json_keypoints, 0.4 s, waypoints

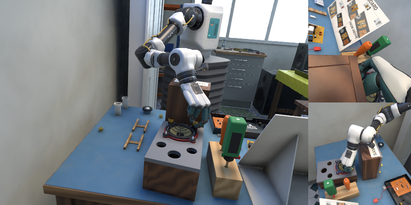R 467 -520 138, -7 0 -100, 100 -5 -7, 13, tips 14 34 123, 24 62 125, 6 61 125, -9 43 56, -22 42 51. Base. Camera 893 -1044 456, -73 58 -36, 60 80 7
{"arm": {"points": [475.2, -520.9, 257.7, 450.5, -519.6, 139.1, 483.2, -521.3, 136.9], "thumb": [14.2, 33.8, 123.5], "index": [24.2, 62.0, 124.8], "middle": [5.8, 61.4, 124.6], "ring": [-9.3, 42.6, 55.9], "little": [-21.9, 41.6, 51.0]}, "base": [0.0, 0.0, 0.000]}

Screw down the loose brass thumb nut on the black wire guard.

{"arm": {"points": [473.9, -518.1, 257.6, 454.1, -533.7, 139.1, 480.4, -513.0, 136.7], "thumb": [14.4, 33.5, 122.9], "middle": [5.9, 62.2, 124.4], "ring": [-9.3, 42.6, 55.8], "little": [-21.5, 41.5, 51.2]}}
